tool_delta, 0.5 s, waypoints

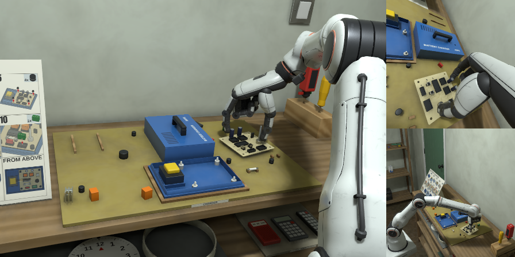R 194 439 1002, 0 100 0, -95 0 31, 57, tips 21 13 177, 21 119 178, 9 63 90, -14 58 81, -31 59 73. Base. Camera 1310, 4 41 91, 100 -9 0

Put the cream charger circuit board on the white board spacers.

R547512437500500507485t501520499i501481499m500501499r500503498l501500500
